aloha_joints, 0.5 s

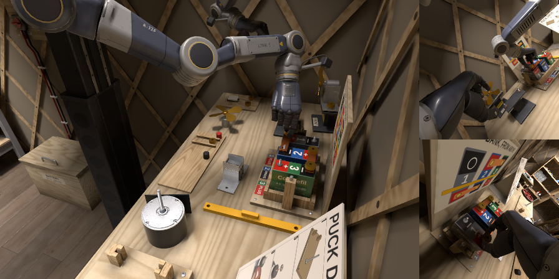R joints -35 63 -40 26 6 -106 126, 520 67 131, 0 0 -100, 23 -97 0, 11, tips 14 29 124, 15 64 125, 7 45 63, -10 43 56, -22 42 51. L joints 20 99 131 116 -59 -116 -164, 363 346 260, 48 -21 -85, -78 35 -52, 31, tips 15 -15 125, 15 -78 125, 6 -43 74, -10 -41 66, -22 -39 59. Torso joints 710. Base. Camera 579 -625 574, -34 75 -57, 92 38 -5
[0.350, 1.728, 2.282, 2.025, -1.031, -2.016, -2.859, 0.32, 0.015, -0.015, 0.125, 0.015, -0.078, 0.125, 0.006, -0.043, 0.074, -0.010, -0.041, 0.066, -0.022, -0.039, 0.059, -0.615, 1.097, -0.704, 0.446, 0.106, -1.844, 2.194, 0.11, 0.014, 0.029, 0.124, 0.015, 0.064, 0.125, 0.007, 0.045, 0.063, -0.010, 0.043, 0.056, -0.022, 0.042, 0.051, 0.710, 0.000, 0.000, 0.000]

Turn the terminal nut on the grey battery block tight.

[0.351, 1.727, 2.282, 2.026, -1.032, -2.018, -2.862, 0.32, 0.015, -0.015, 0.125, 0.015, -0.078, 0.125, 0.006, -0.044, 0.074, -0.010, -0.041, 0.065, -0.021, -0.039, 0.059, -0.280, 0.850, -0.982, 1.098, 0.034, -1.669, 1.580, 0.17, 0.014, 0.026, 0.125, 0.015, 0.067, 0.125, 0.007, 0.045, 0.063, -0.011, 0.043, 0.055, -0.021, 0.041, 0.051, 0.710, 0.000, 0.000, 0.000]
